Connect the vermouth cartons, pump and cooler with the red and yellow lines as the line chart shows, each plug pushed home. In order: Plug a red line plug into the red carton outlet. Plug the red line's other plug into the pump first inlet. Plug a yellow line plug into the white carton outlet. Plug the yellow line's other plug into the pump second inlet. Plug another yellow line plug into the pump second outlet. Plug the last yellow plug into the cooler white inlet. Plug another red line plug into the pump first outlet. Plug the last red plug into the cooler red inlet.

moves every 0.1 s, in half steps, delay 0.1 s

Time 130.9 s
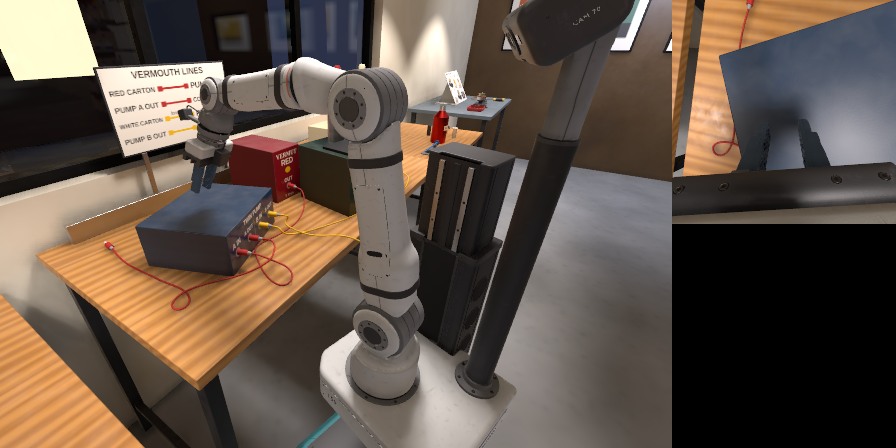C529 R411577435463593503535511593030e509519379

R381500506503514503500
R381510506504514505500
R384518507506514506500
R384528507506512506500
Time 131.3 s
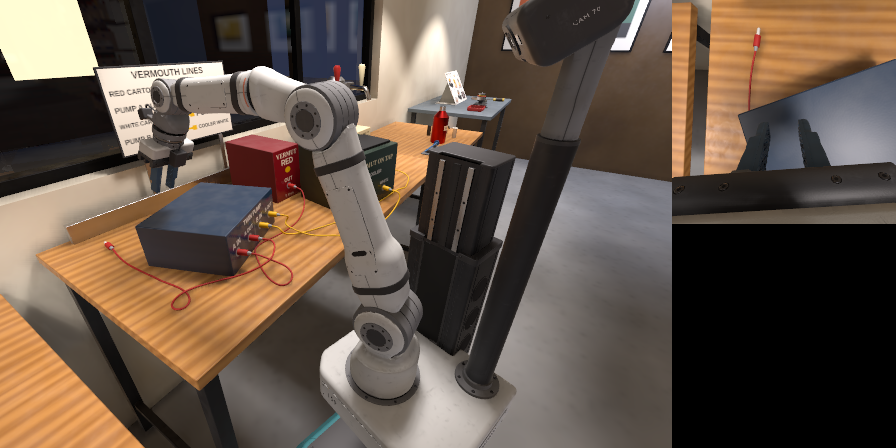C529 R384579436462592511545509589030e491525386

R388538508506512504500
R393552510505512502500
R401564509507512502500
R408574509507512502500
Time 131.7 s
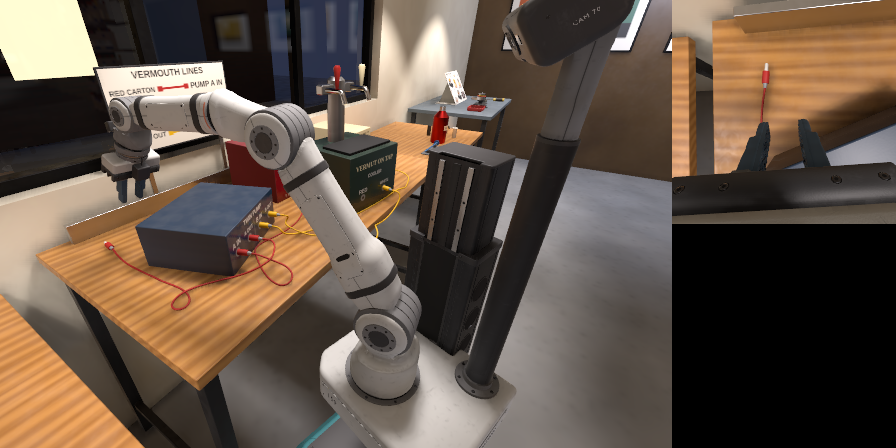C529 R365588437462591516552506585030e472536390

R415580506504510501500
R422586508504508501500
R431586509
R442578510503502501500
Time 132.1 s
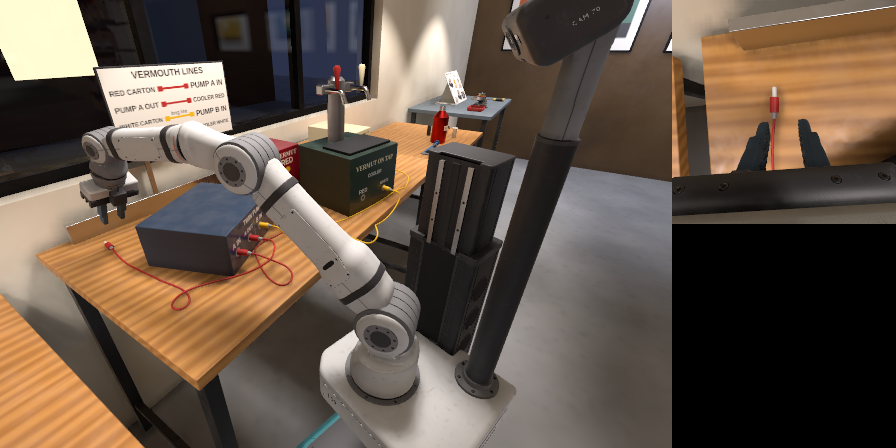C529 R349605438463591521556503583030e457550393

R455566510
R468552507
R481536507
R491520505
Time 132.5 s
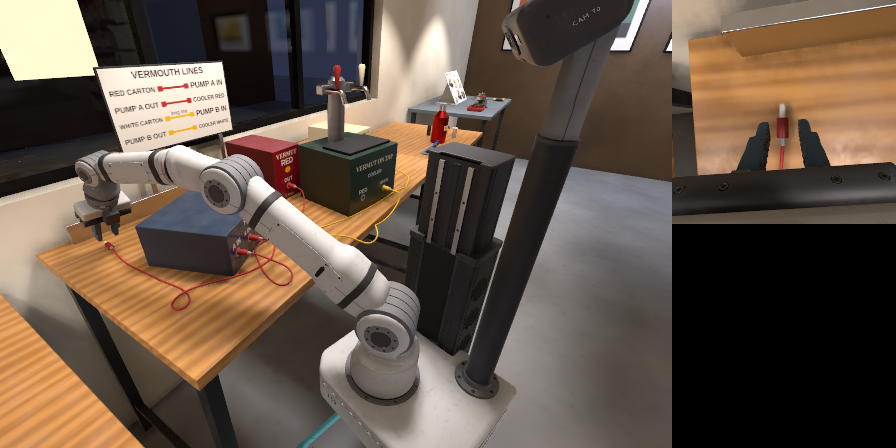C529 R341617440463590522557503582030e450559395

hold
hold
R512500487496508495500
R520500478493514492500
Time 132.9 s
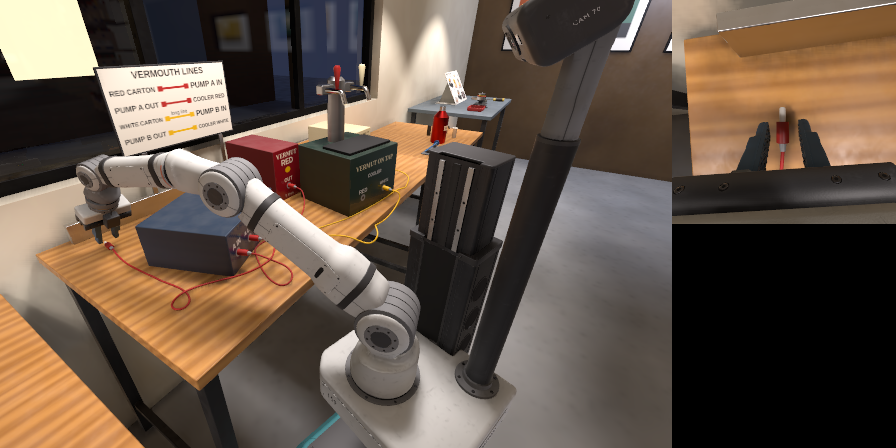C529 R343617439466591522560503580030e450559395

R517498481496512495500
hold
R502500499
hold
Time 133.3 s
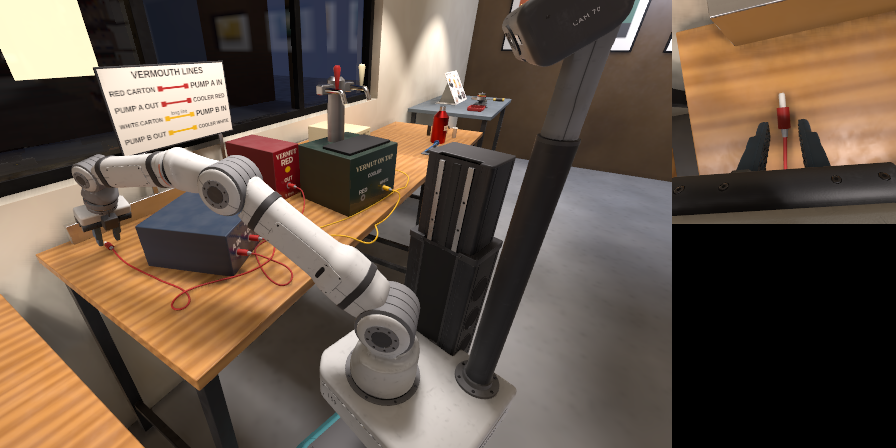C529 R344617437468592522562503578030e451558393

hold
R499504503
R497508503
R495510504498502501500
R496510501
R497512503
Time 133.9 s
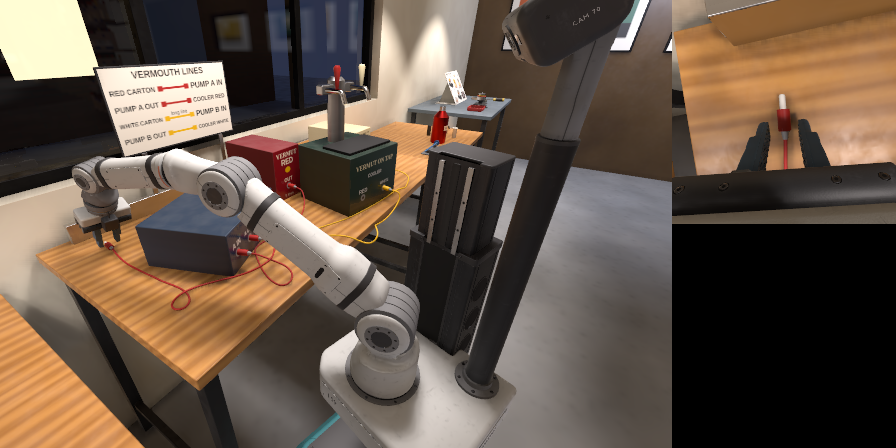C529 R343619438467592522563504578030e450559394

R496512501
R495512504
R496510501
R497510503
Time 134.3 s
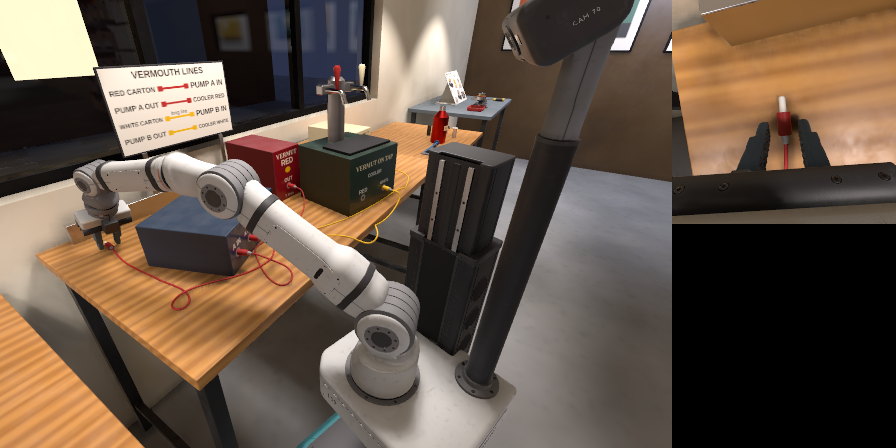C529 R343621438468592522563504577030e449561394

R497508503
R497506503
R498506501
R498506501
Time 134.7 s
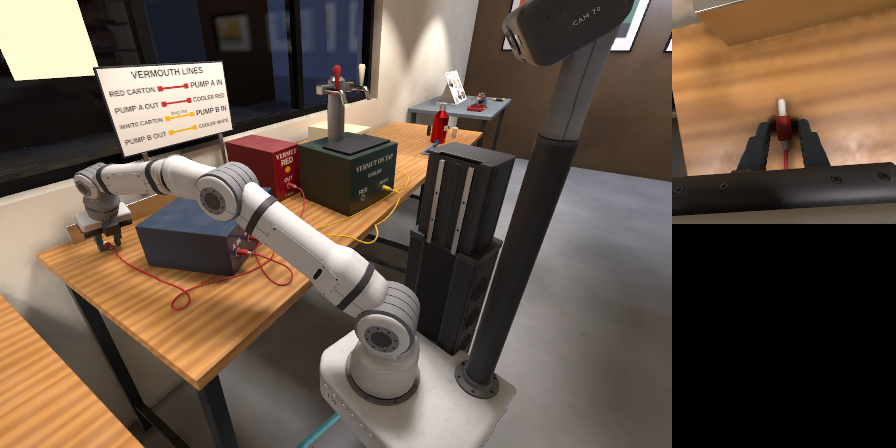C529 R342623439467592522563504577030e448562395

R498508501
R500500500
hold
hold
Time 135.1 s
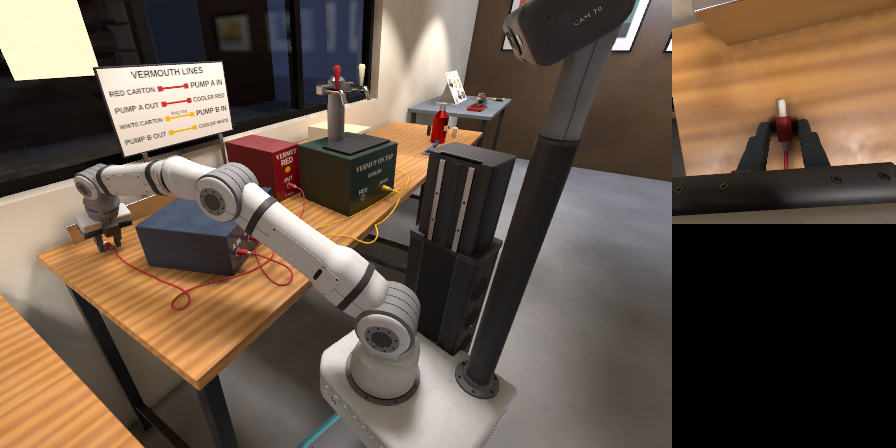C529 R342623439467592522563504577030e448562395

hold
hold
hold
R500500500500500500470
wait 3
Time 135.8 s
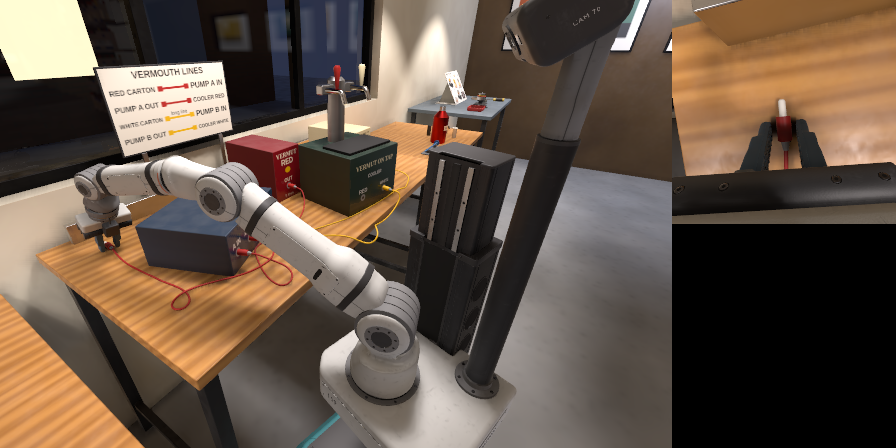C529 R342623439468592522563504577017e448562395

hold
hold
hold
R500492500
R502480499
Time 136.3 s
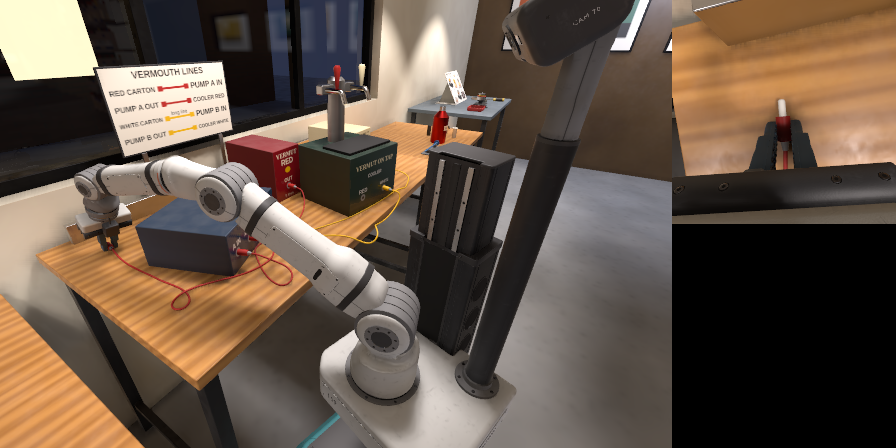C529 R342622439468592522563504577014e448562395

R504464499
R503452497
R503460497
R502480499
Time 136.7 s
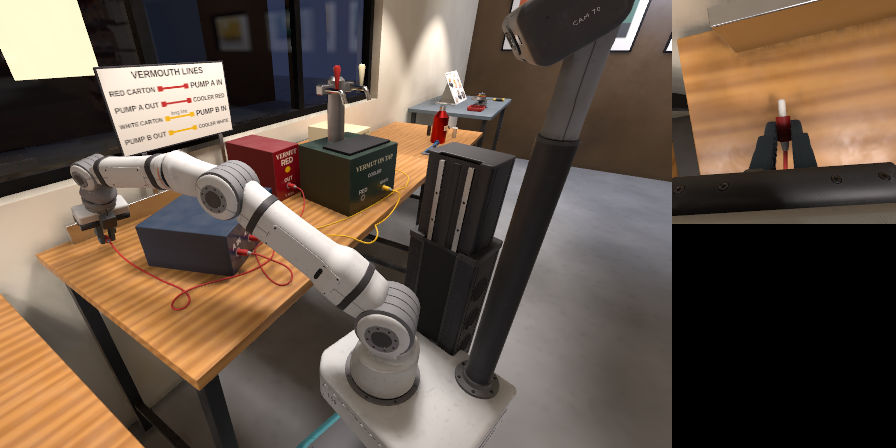C529 R342615438467592522563504577014e449560394

hold
hold
hold
R504478492
R509458482
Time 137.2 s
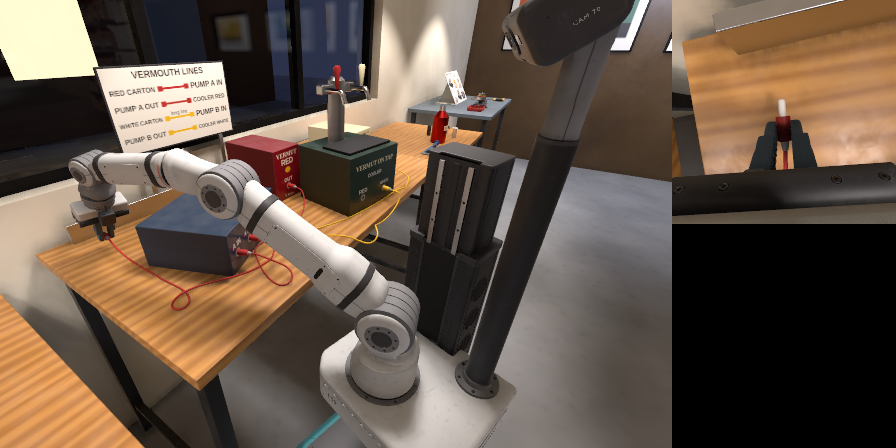C529 R343615438468592522563504577014e449560394

R520438461
R531438443498498501500
R546438425496498501500
R556444417
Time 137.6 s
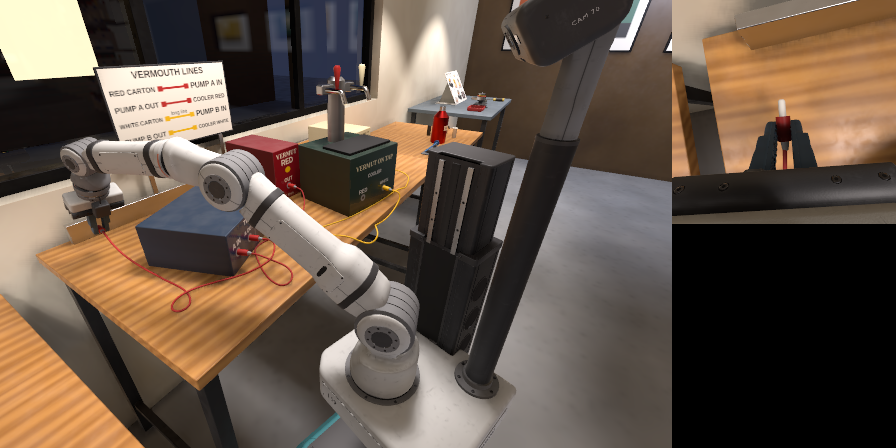C529 R349601427466592521562505578014e457548388

R563450414496500501500
R566452415496500499500
R571454418494500500500
R574456421
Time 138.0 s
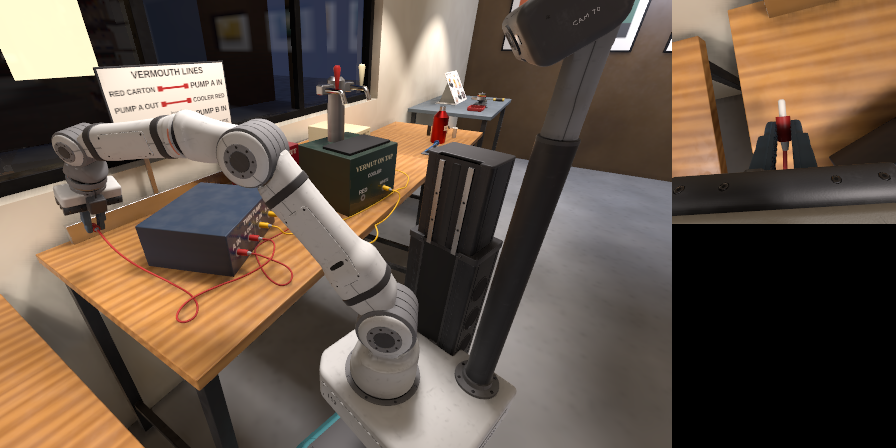C529 R362592410465592518562508578014e473534379

R579456423494498502500
R582454431494498502500
R586452438492498503500
R591450445492498501500
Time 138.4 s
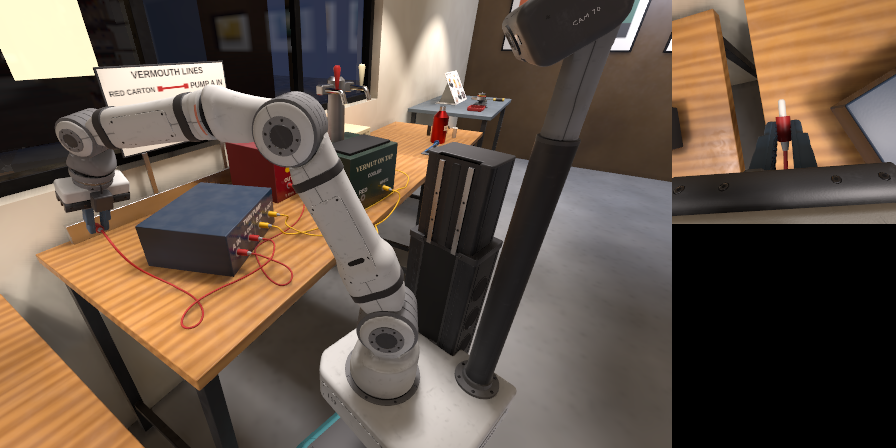C529 R376584397464592515561511578014e491523372

R597450455
R600450465493500498500
R602450477493500498500
R604450489494500496500
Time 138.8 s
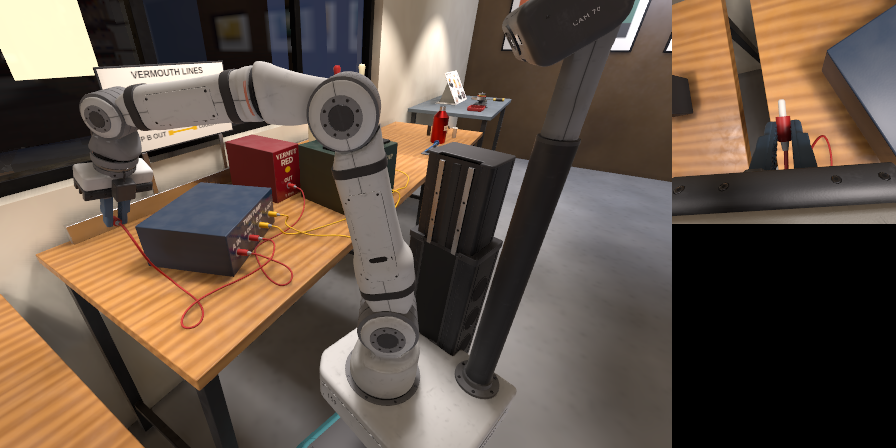C529 R396574389463592511561516578014e512518369

R607452503496500495500
R606454513496500495500
R605456527497500492500
R602460538499500492500
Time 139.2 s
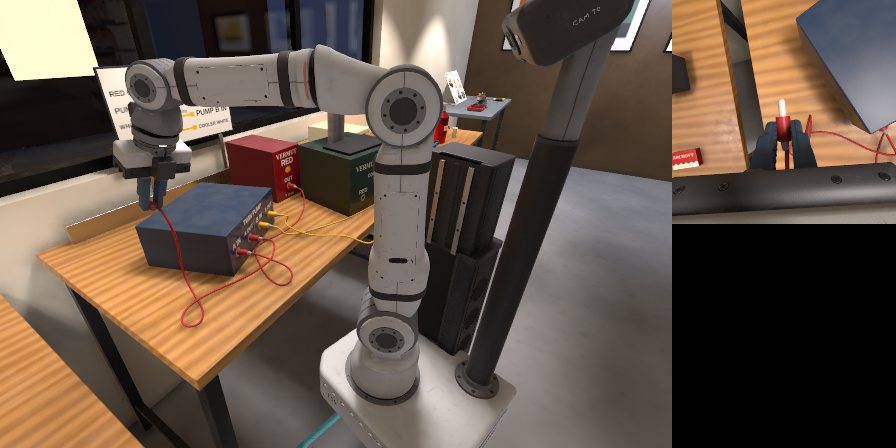C529 R420563390466594508561516577014e531517366

R597466553499500492500
R595470566502500493500
R587478578504500492500
R581484586506502494500
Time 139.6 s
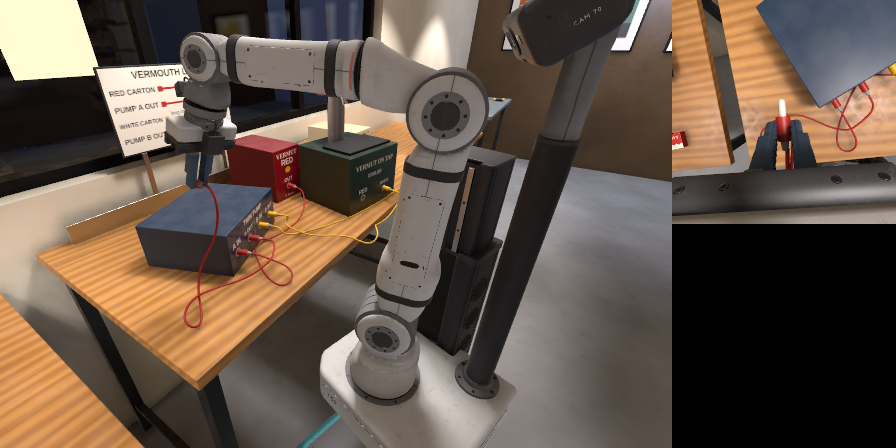C529 R440558402470595508562513578014e541518360

R576490594506502494500
R571492598507502495500
R566498602508502497500
R564504605508502499500
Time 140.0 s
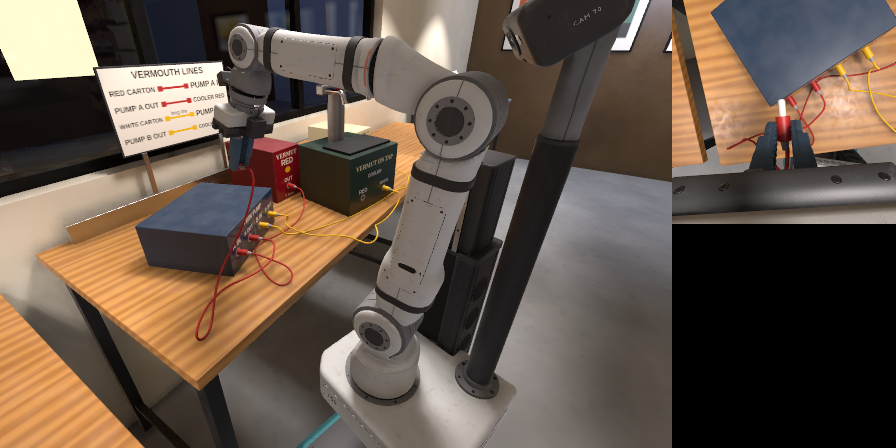C529 R452556419472595511563509577014e540518355

R564512605509502501500
R564518605511502500500
R565524600511502500500
R566530598511502500500
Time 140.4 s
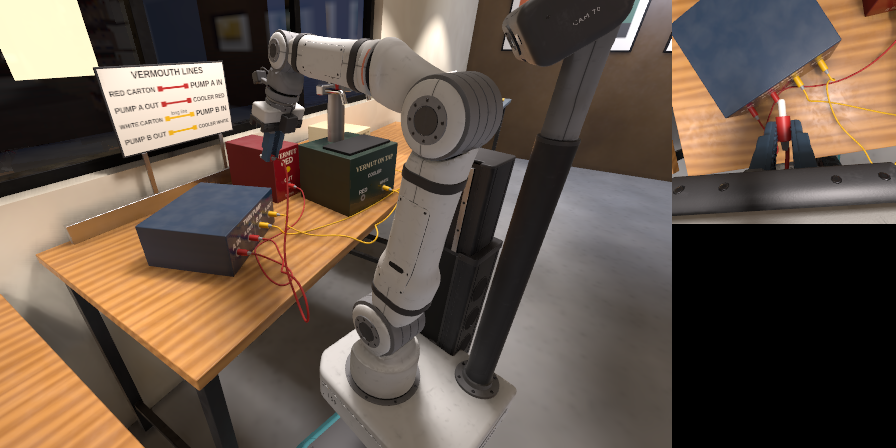C529 R465559439471594517563506577014e535518355

R570540590510502503500
R574550584509502501500
R578558572511502500500
R579566561510502499500
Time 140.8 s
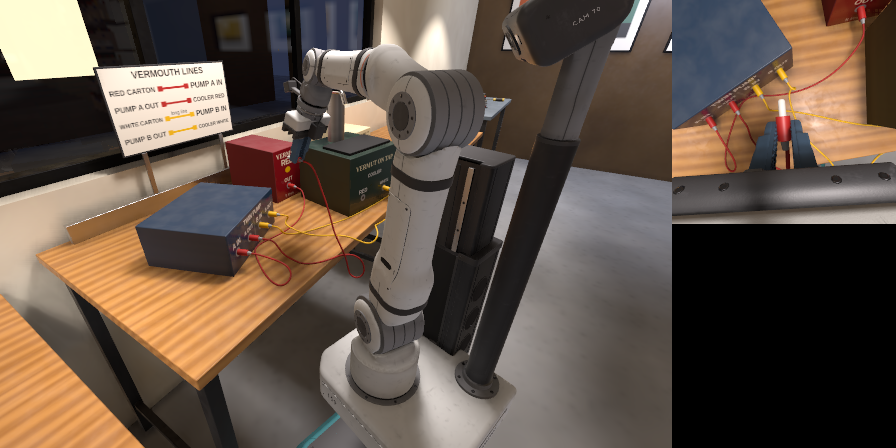C529 R479568456470593522564503577014e530517357

R582572547508502497500
R584578538506502498500
R585580531507502495500
R585582525507504495500
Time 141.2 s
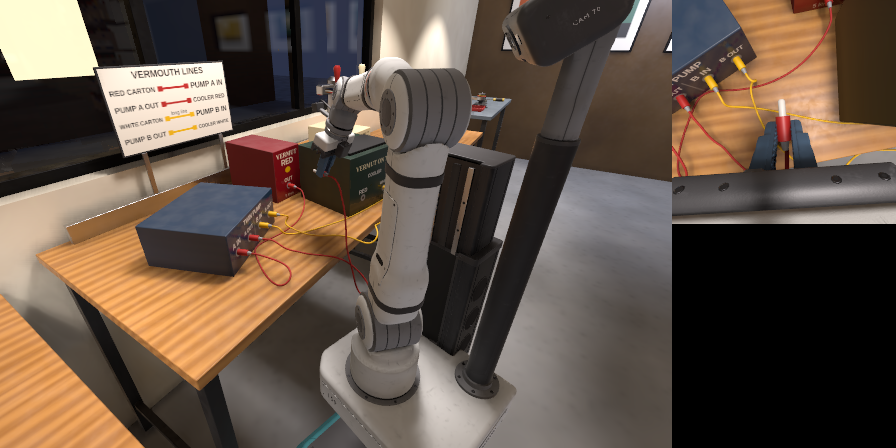C529 R495583464470592526564499577014e528517358

R585582523506504494500
R587580524506502494500
R590574528506502492500
R595568534506502492500
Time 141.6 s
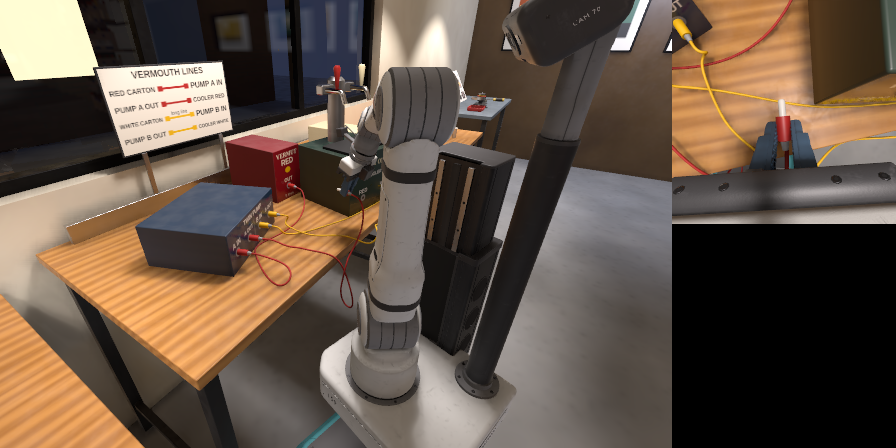C529 R515601470474591531565493576014e527517364

R594556545507504491500
R589544555507504489500
R575530563
R556520563502502495500
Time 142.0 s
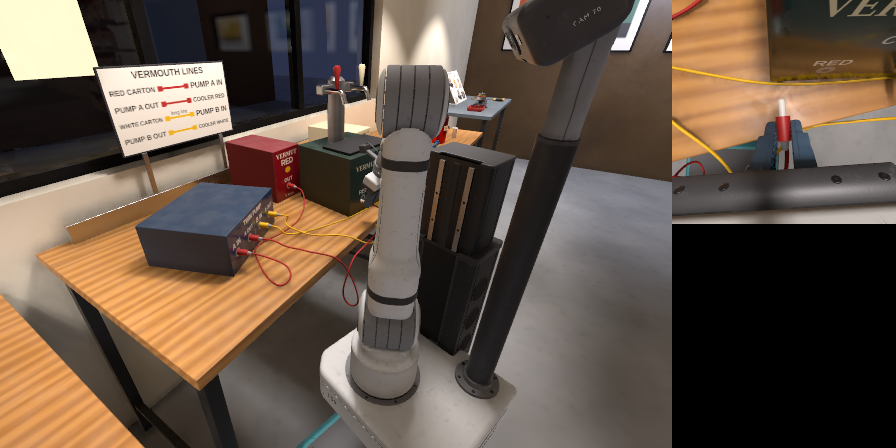C529 R530609478479591535566487574014e529517377

R523514553
R495508540
R487504524
hold
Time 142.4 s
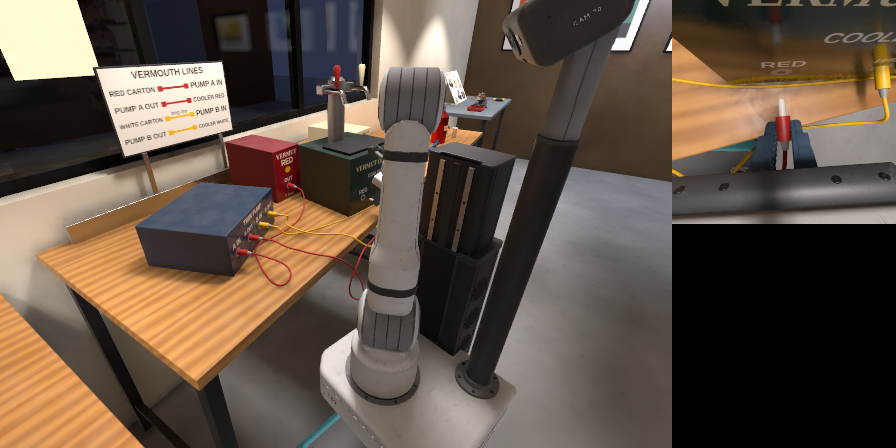C529 R533612488480592535566486574014e530519385

hold
hold
hold
hold
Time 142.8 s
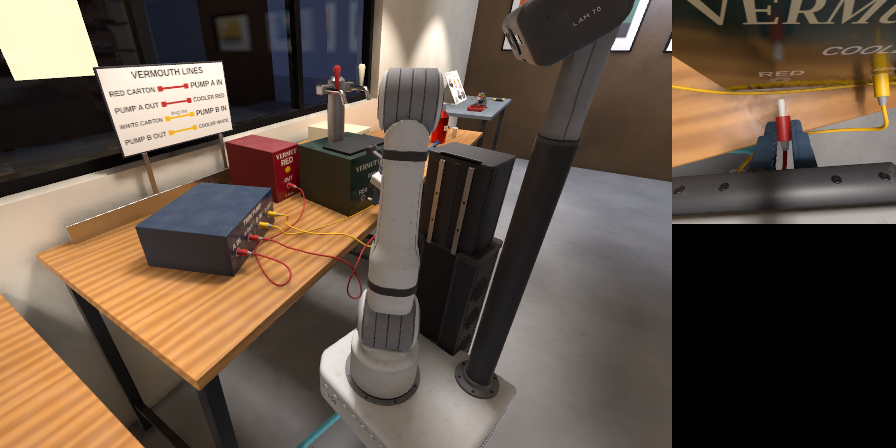C529 R534612488480591536566486573014e530519385

hold
hold
hold
hold
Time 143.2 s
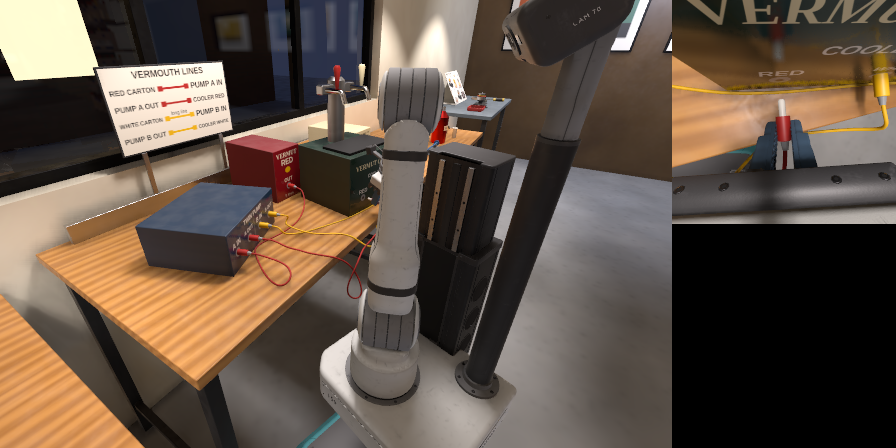C529 R534612488480591536566486573014e530519385

hold
hold
hold
hold
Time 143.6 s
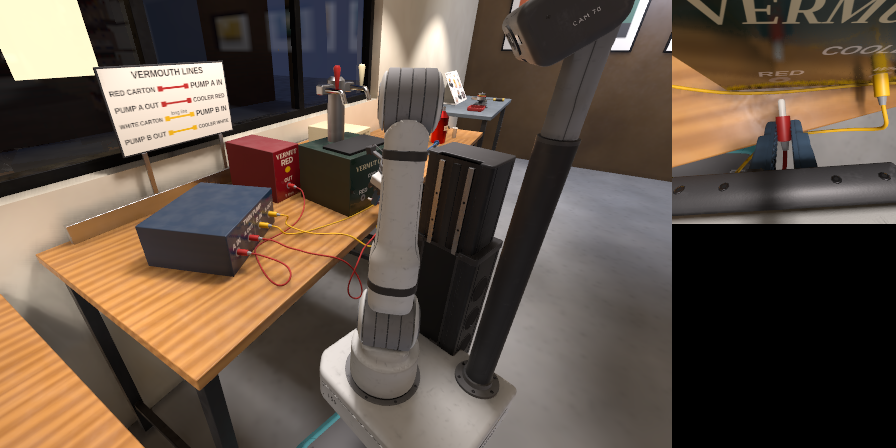C529 R534612488480591536566486573014e530519385

R497500503
R492502507
R490502508
R490502508
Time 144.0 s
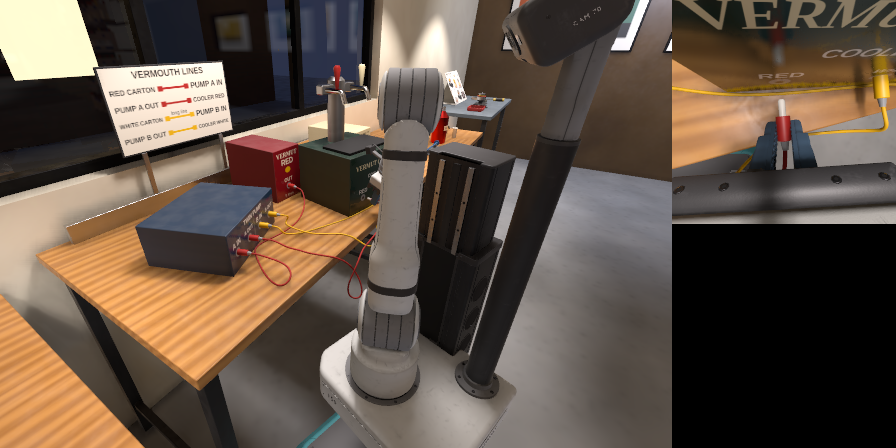C529 R532612490480591536566486573014e530519386

R492502507
R492502507499500503500
R492502507
R492500507500500500500
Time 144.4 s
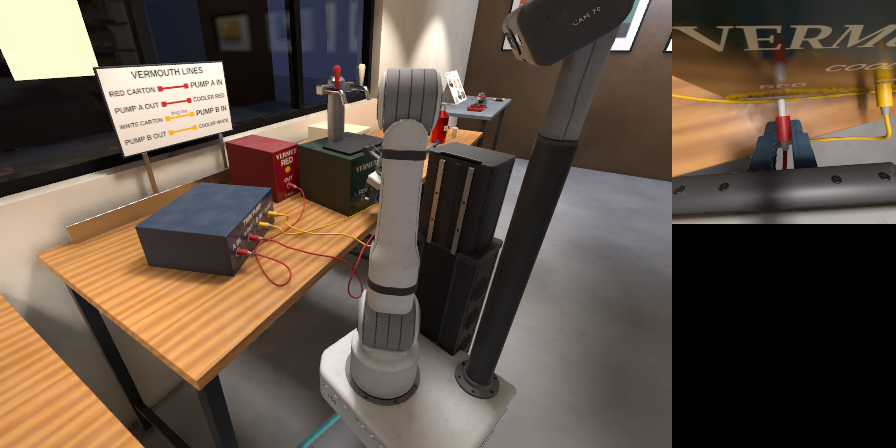C529 R531613491479591535566487574014e530519388

R490500508
R490498508
R490500508
R492500507
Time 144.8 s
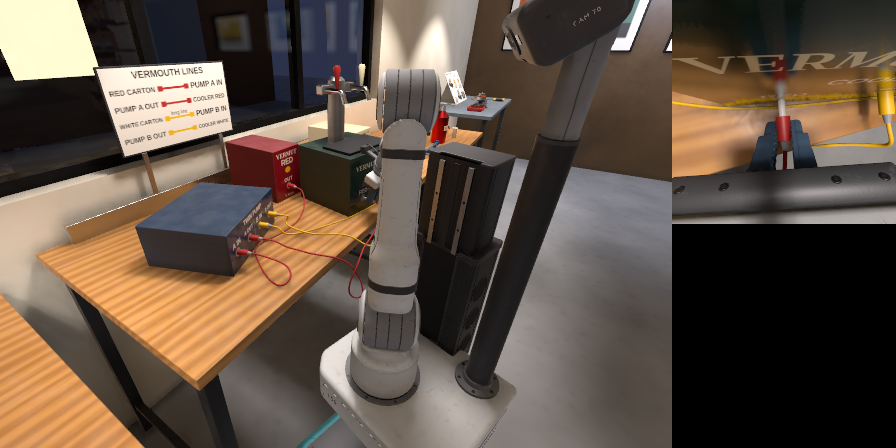C529 R529613492480591535566486573014e530519389

R490498508
R490498508
R488498508
R486498509
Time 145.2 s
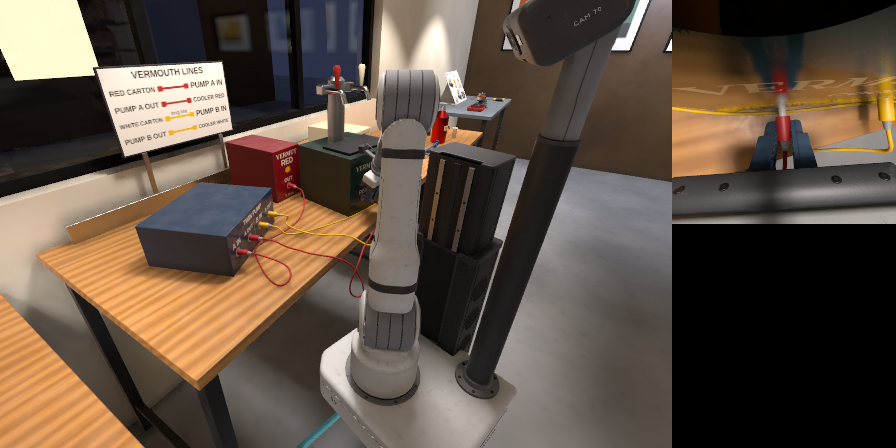C529 R528613494481592535566486573014e530520390

R488498508
R486498509
R483498512
R482498515
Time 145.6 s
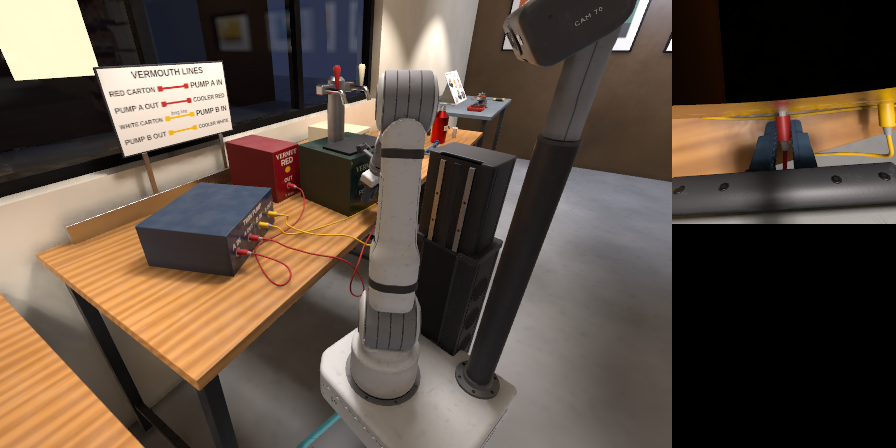C529 R526613495481592535567486573014e529520391

R483498512
R482498515
hold
R496500501500500500500
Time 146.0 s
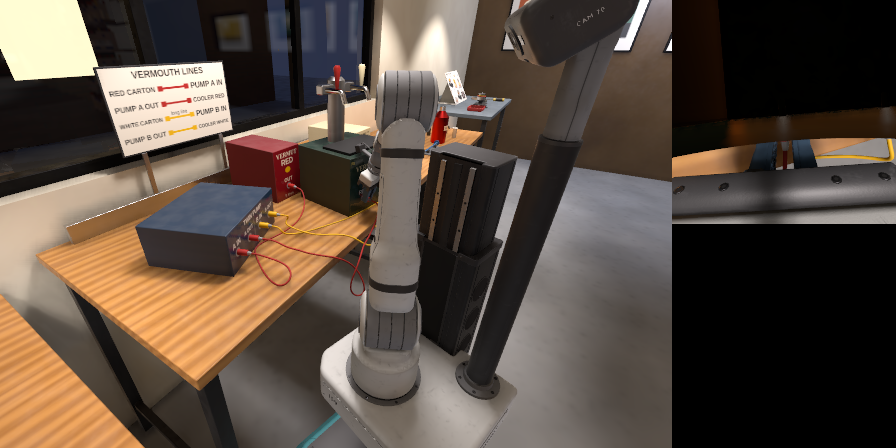C529 R526613495482592534567486573014e529520392

R496500501503500501500
hold
hold
hold
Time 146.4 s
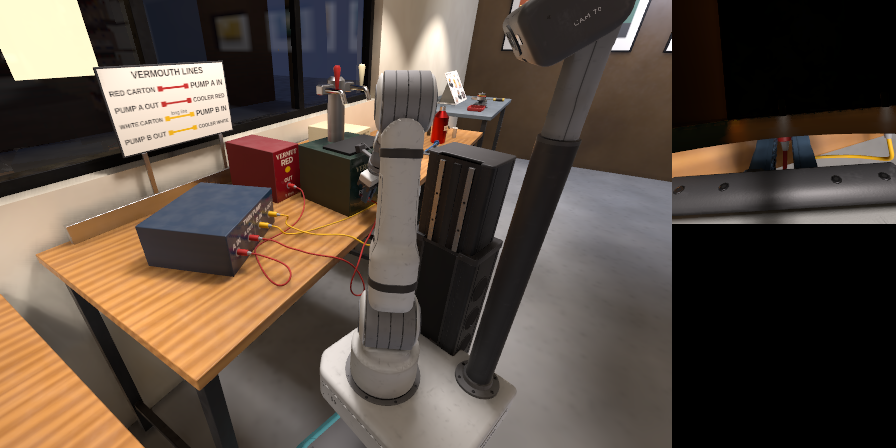C529 R526613495482592535567486573014e529520391

hold
R497498499501498504500
R501498497
hold
R501498496
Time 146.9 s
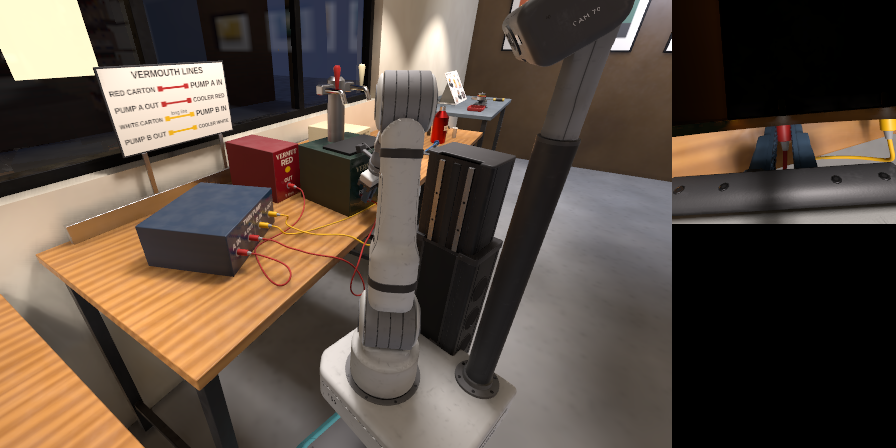C529 R526613495480591535567487573014e529520391

hold
hold
R500498500
hold
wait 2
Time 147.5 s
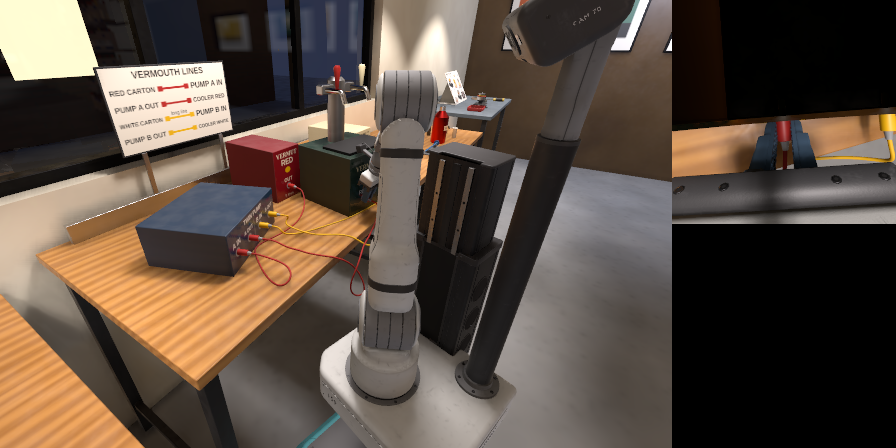C529 R526613495480592535566487574014e529520391

R499500498500500500516
hold
hold
R500498500
hold
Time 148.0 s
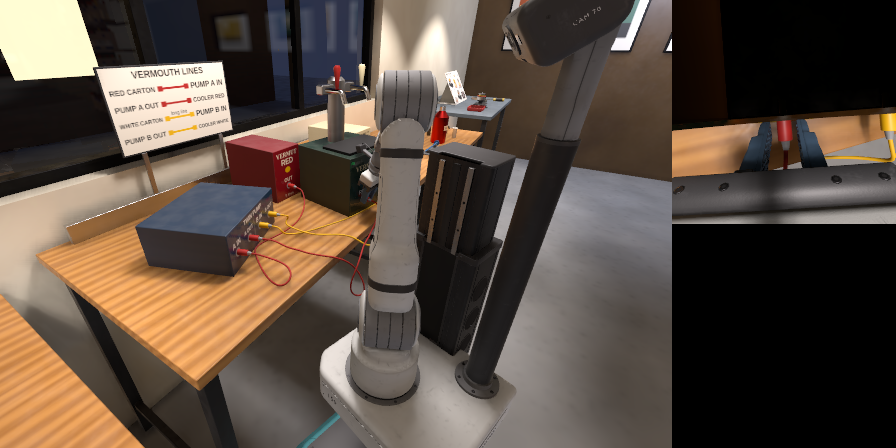C529 R526613495480592535566487574030e529520391

hold
R501494497500500500520
R507476489
R510454480
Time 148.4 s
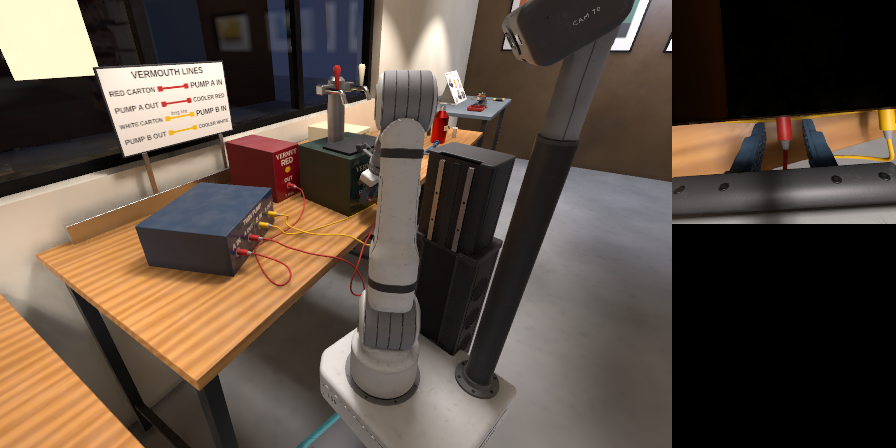C529 R527610494480592535567487573050e529519390

R514434474
R515422469
R515410465
R514406461
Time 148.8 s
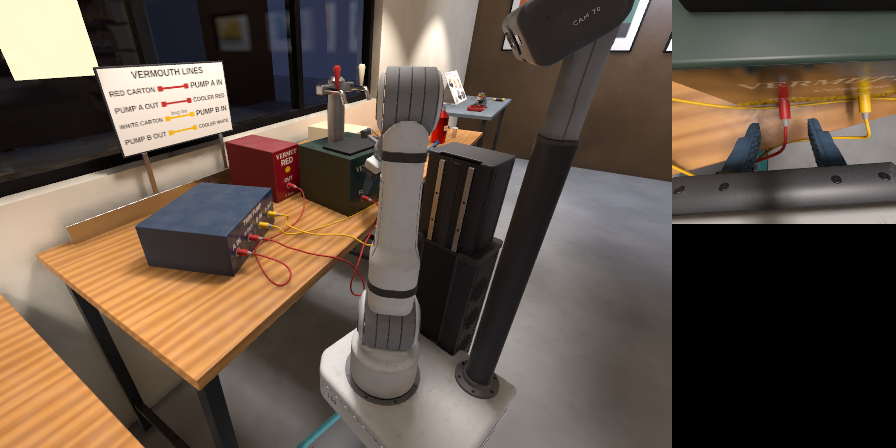C529 R530596488480591535567487573050e529518379

R516408461
R516416462
R512426468
R510438473500498500500
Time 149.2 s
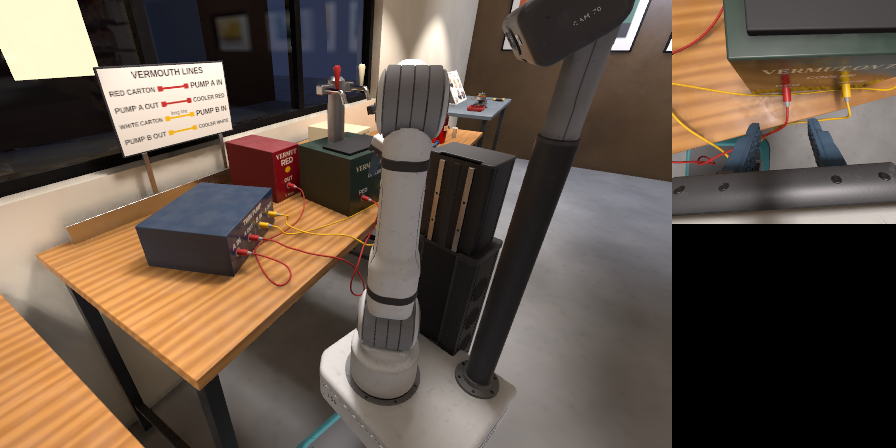C529 R533578481480591535567486573050e527517369

R508452480
R505466485
R500484494
R499494498
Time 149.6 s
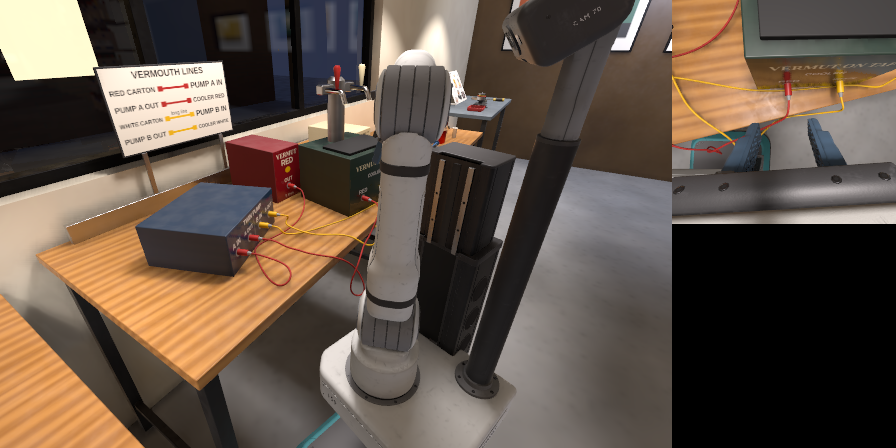C529 R534571477480591535566486574050e527517366

hold
hold
hold
hold
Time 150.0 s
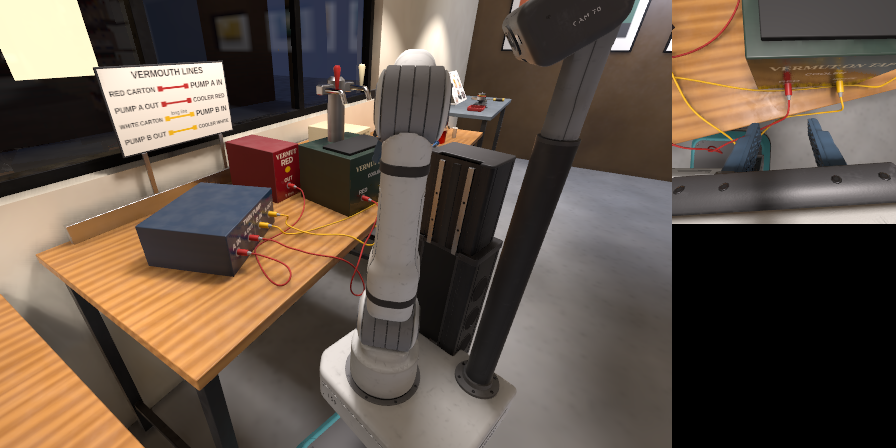C529 R534571477480592535566486574050e527517366

hold
hold
hold
hold
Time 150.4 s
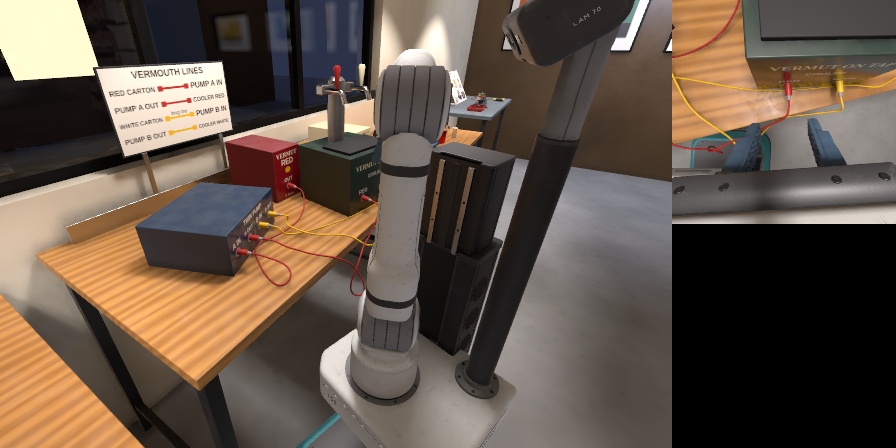C529 R534571477480592535566486574050e527517366

done
